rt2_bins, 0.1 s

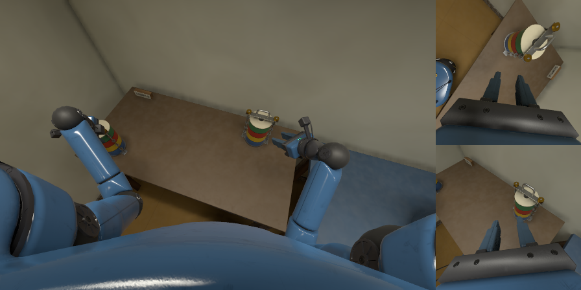R 481 -209 1108, 64 39 -66, 59 -80 9, 36. L 464 530 1064, 29 23 -93, 92 19 34, 33. Base. Camera 96 5 1697, 50 4 -87, 7 -100 0

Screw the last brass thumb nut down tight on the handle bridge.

0 128 128 128 128 128 128 156 125 126 129 130 126 128 165 128 128 128
